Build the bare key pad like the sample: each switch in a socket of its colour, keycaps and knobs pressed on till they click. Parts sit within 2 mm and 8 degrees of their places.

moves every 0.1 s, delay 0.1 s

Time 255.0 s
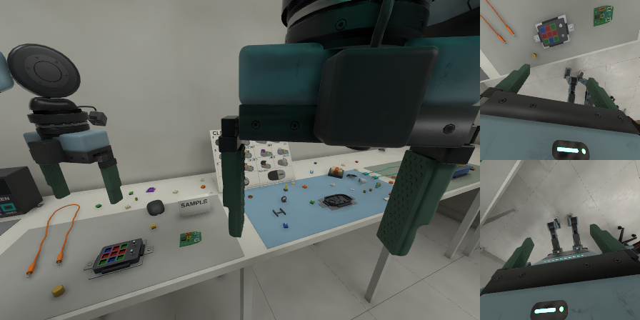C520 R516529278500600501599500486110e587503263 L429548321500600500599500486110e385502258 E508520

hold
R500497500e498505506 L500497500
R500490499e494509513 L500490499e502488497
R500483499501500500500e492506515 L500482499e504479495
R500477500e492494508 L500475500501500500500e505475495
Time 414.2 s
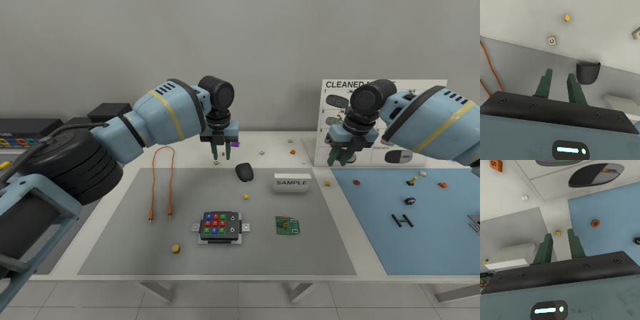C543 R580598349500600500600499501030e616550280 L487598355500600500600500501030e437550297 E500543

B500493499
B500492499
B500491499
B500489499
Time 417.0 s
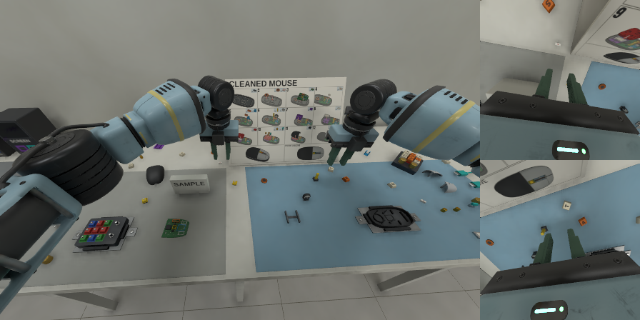C543 R580598349500600500600500501030e616550280 L487598355500600500600500501030e437550297 E500543

B501461496
B501461496
B501460495
B500460495
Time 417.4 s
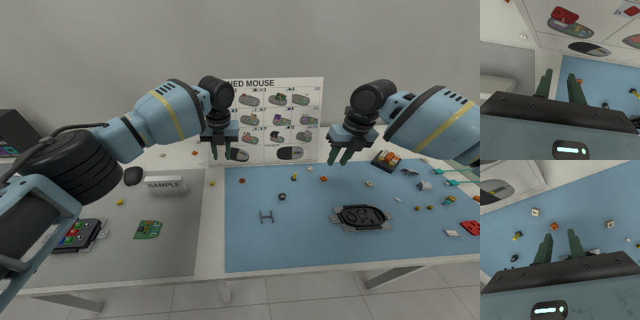C543 R580598349500600500600500501030e614550281 L487598355500600500600500501030e435550296 E500543

B500460495
B500460496
B501459496
B501459496
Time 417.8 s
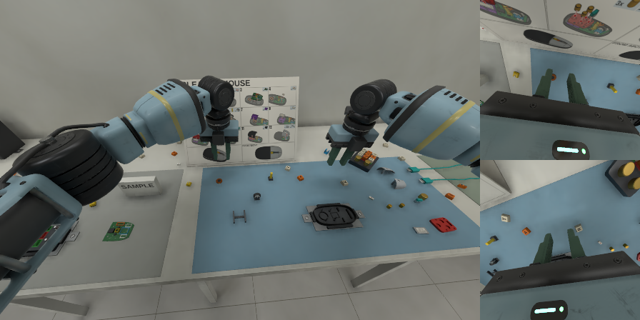C543 R580598349500600500600500501030e614550281 L487598355500600500600500501030e435550297 E500543

B501459495
B500460495
B500460495
B500460496
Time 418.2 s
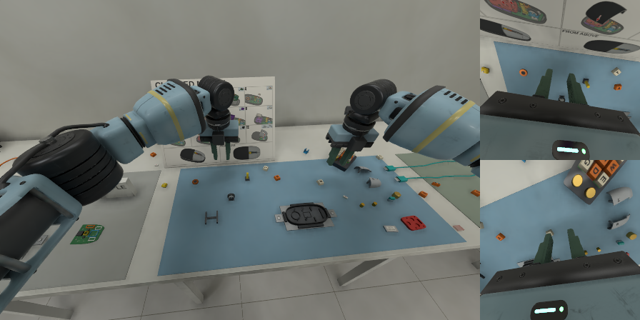C543 R580598349500600500600500501030e614550281 L487598355500600500600500501030e435550296 E500543

B501460496
B501460496
B500461495
B500461495
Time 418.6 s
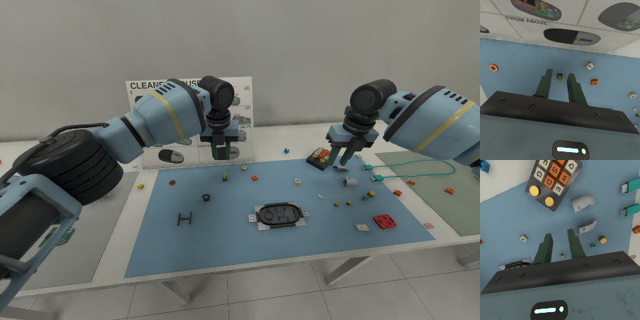C543 R580598349500600500600500501030e614550280 L487598355500600500600500501030e435550296 E500543

B501462496
B501462496
B500463496
B500463496
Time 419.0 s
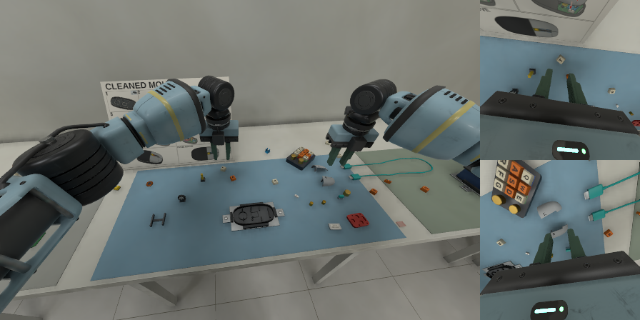C543 R580598349500600500600500501030e614550280 L487598355500600500600500501030e435550296 E500543

B500464496
B501466496
B501466496
B501467496
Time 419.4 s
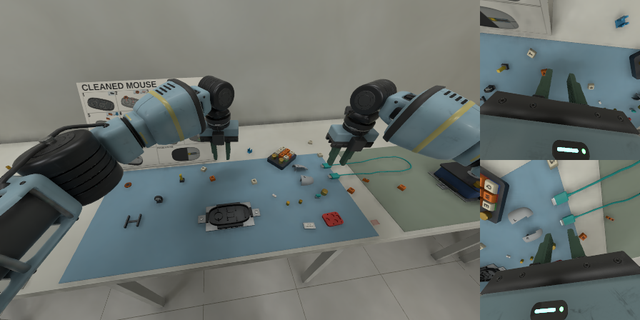C543 R580598349500600500600500501030e616550281 L487598355500600500600500501030e437550297 E500543

B500468496
B500469497
B500470497
B500471497
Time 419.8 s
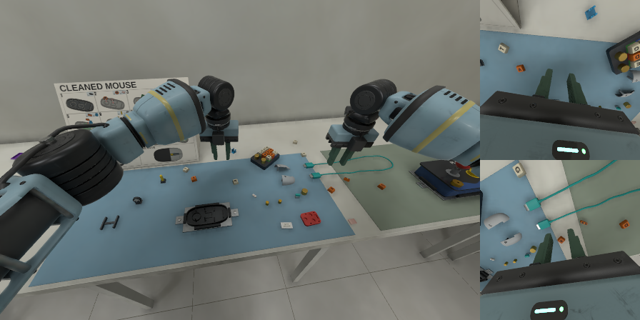C543 R580598349500600500600500501030e615550281 L487598355500600500600500501030e436550297 E500543

B501473497
B501474497
B500475497
B500476497
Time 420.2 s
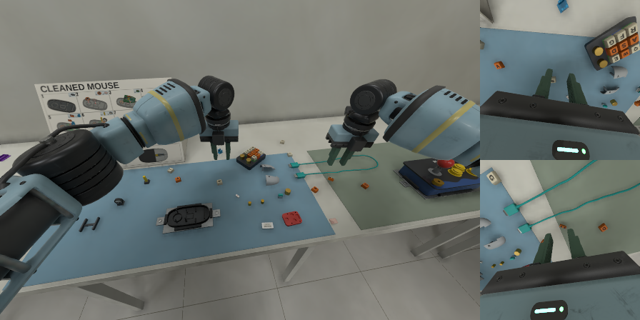C543 R580598349500600500600500501030e615550280 L487598355500600500600500501030e436550296 E500543

B500477497
B500478498
B501480498
B501482498
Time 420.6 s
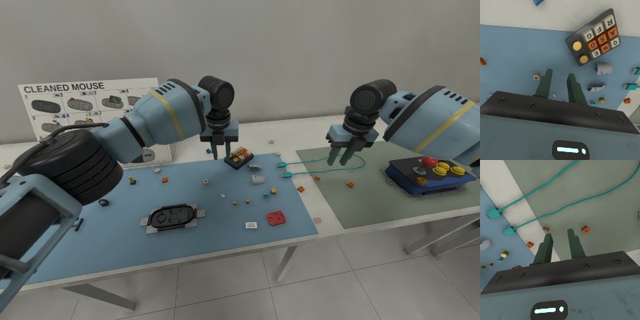C543 R580598349500600500600500501030e615550280 L487598355500600500600500501030e436550297 E500543

B500483498
B500485498
B500486498
B500488499
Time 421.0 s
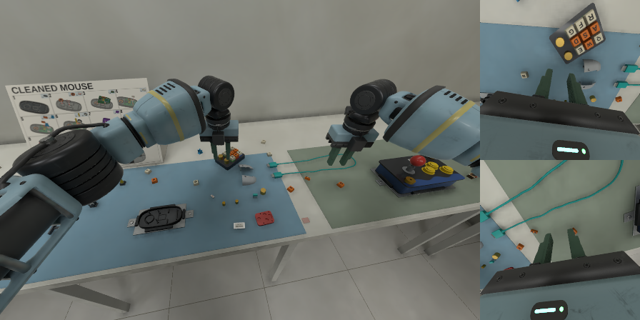C543 R580598349500600500600500501030e615550281 L487598355500600500600500501030e436550297 E500543

B500489499
B500491499
B500492499
B500494499
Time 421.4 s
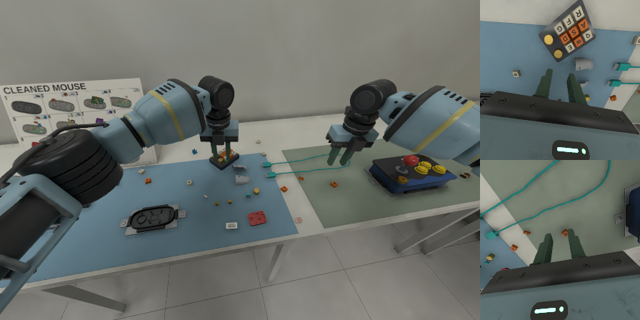C543 R580598349500600500600500501030e616550281 L487598355500600500600500501030e437550297 E500543

B500495499
hold
B500499500
hold
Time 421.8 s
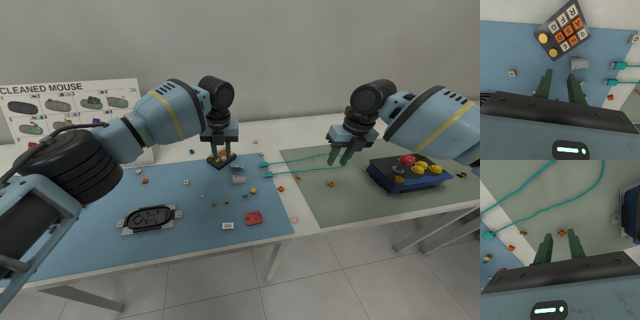C543 R580598349500600500600500501030e616550281 L487598355500600500600500501030e437550297 E500543

hold
hold
L511500493
L523500485
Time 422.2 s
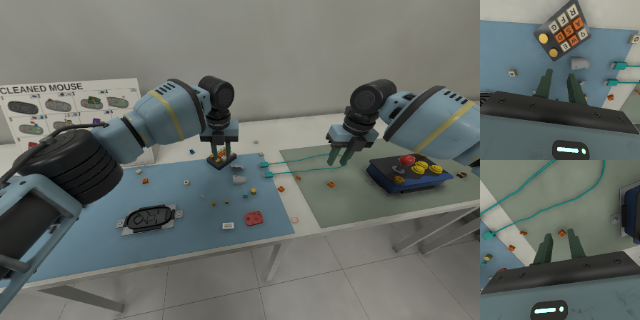C543 R580598349500600500600500501030e616550280 L488598355500600500600500501030e437550297 E500543

L534500478
L540500474
L540500473
L536500476
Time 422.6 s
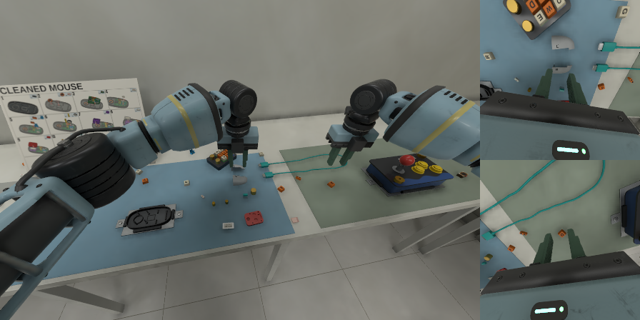C543 R580598349500600500600500501030e616550281 L501598347500600501600500501030e442552296 E500543

L528500481e515498499
L520500486
L511499493
hold
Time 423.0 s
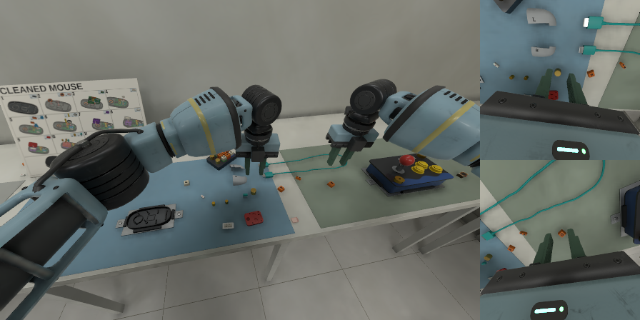C543 R580598349500600500600500501030e616550281 L513598338500600501600500501030e449551296 E500543

hold
hold
hold
R500514491500484500500 L499513494
R500528482500468500500 L498526488
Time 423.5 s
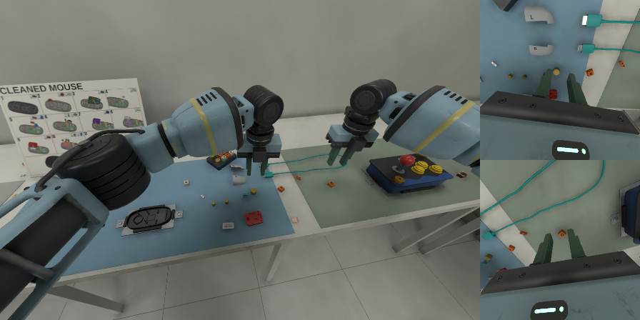C543 R580598349500600500600500501030e616550281 L514598338500600500600500501030e450552296 E500543

R500534481500462500500 L498531488
R500531487501465500500 L499529492
R500527493500478500500 L500526496
R500521498e500505499 L500520499
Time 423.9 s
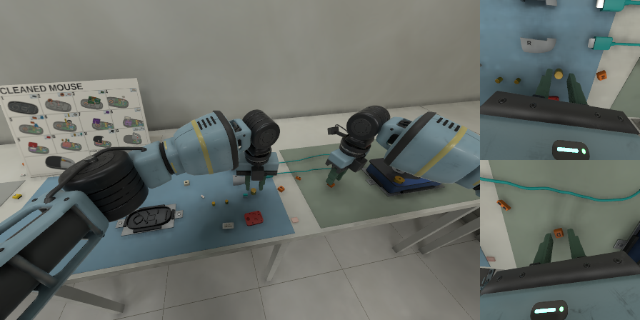C543 R580611342500600500587500550030e621556276 L514610333500600500600500501030e446559295 E500543

R500511500 L500511500
hold
R500504500500500500500
hold
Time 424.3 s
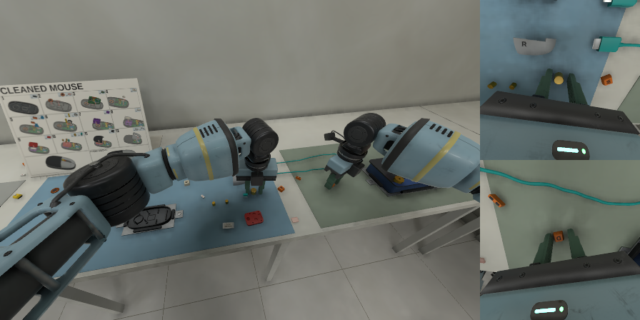C543 R580616341501600500583499556030e621557276 L514615333500600501600500501030e447562295 E500543

hold
R499499500500501500497 L499499501500500500497
R499495500500501500496 L499497501500500500496
R499494500500500501500 L499496501
hold
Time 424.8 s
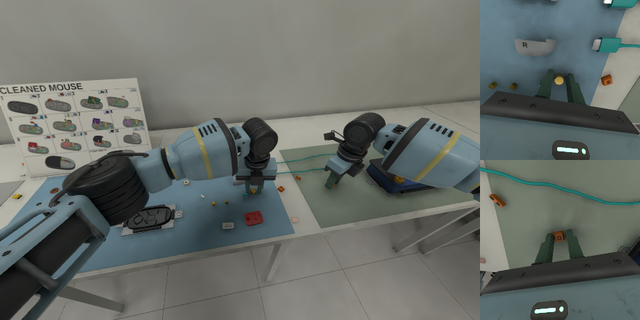C543 R580615341501600500583499556026e621557275 L513614333500600501600500501026e446562295 E500543

hold
R500500500500500500497 L500500500500500500497
R500500500500500500496 L500500500500500500496
R500500500500500500497 L500500500500500500497
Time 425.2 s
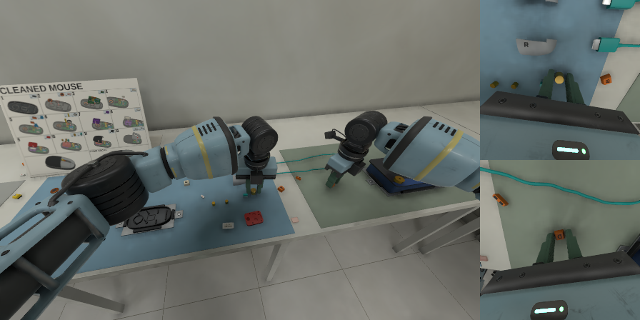C543 R580614341500600500583499556023e621557275 L513614333500600501600500501023e446562295 E500543

hold
R500500500500500500497 L500500500500500500497
hold
R500500500500500500497 L500500500500500500497
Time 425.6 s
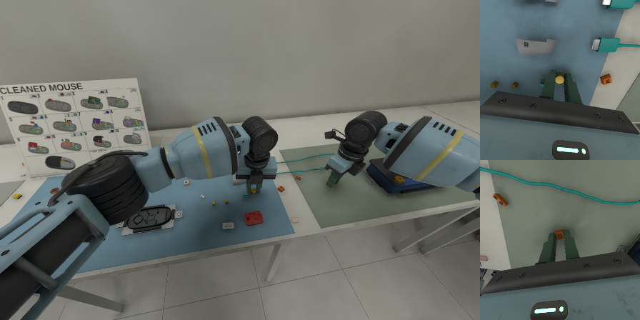C543 R580614341500600500583499556017e621557275 L513614333500600501600500501018e446562295 E500543

hold
hold
L500500500500500500496
L500500500500500500508
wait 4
R497486499 L497488501
R491472498500498500500 L493474503500501500500e493484503
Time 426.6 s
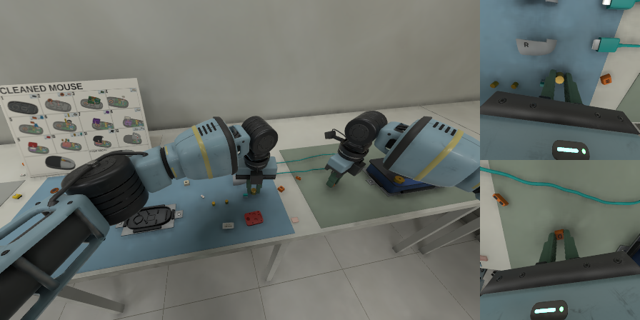C543 R579613341500600500583500556016e621557275 L513613333500600500600500501017e446562295 E500543

R480464494500484500500 L486465506500505500500
R467466490500468500500 L477464510499509500500
R454478486500461499500 L464470516499511500500
R444491483500460499500e478495518 L454479521500511500500
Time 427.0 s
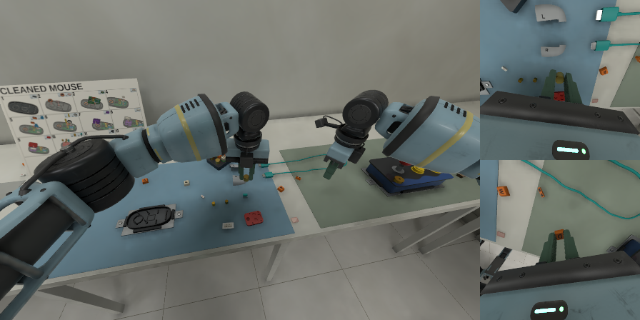C543 R568599338500600501561499579016e619552278 L505599337500600500600500491017e441554296 E500543

R439499482500461500500e474498519 L449486523500511500500
R439500482500461500500e469499520 L448488524500512501500
R438500482499461500500e465500520 L448489524500511501500
R439501482499461500500e461500520 L449490523500511500500
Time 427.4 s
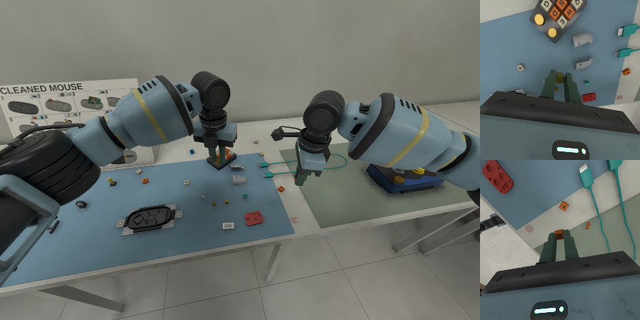C543 R542598330501600501505499600016e608551286 L483592347500600500597500474017e428550296 E500543

R439501482500461501500e459501518 L448490524500511500500
R440500482500461501500e457500516 L449490523500511501500
R446500484500461501500e458498513 L454490520501512501500
R454500486500462501500 L461492518501512500500
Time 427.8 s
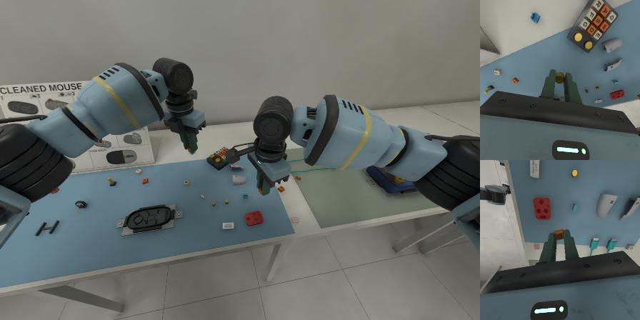C543 R519598323501600500454500589016e590551294 L463588355500600500592500460017e418546294 E500543

R465500489501467501500 L470494514500509500500
R475500492501475500500 L479496510500507501500
R487500496500487500500 L490497505
L497499501
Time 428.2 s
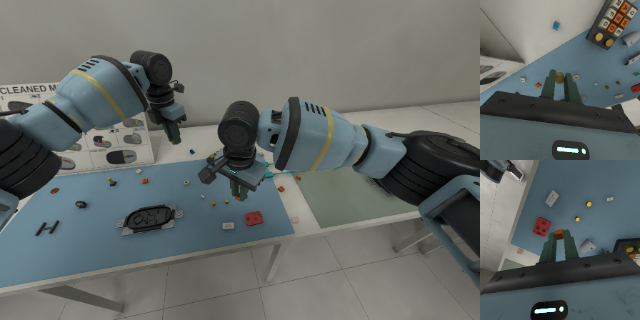C543 R502598317501600500417500556016e576550297 L449586362500600500585500447017e416544293 E500543

R501500500500500501500 L500500500500500500500
hold
R500500500500500500500
hold
